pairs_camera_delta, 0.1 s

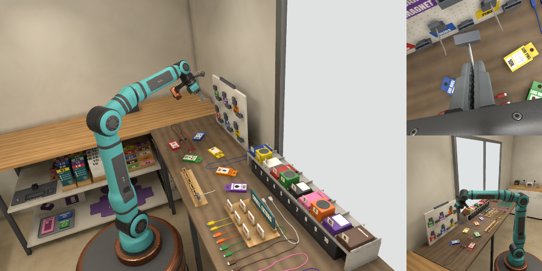R 5 -216 1742, 58 68 46, 17 45 -88, 3. Camera 1759, -11 -87 -48

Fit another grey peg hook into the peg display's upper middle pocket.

position x=+14 y=-62 z=+28 rotation rx=-0.4 ry=-8.7 rz=-4.9 grip=-3
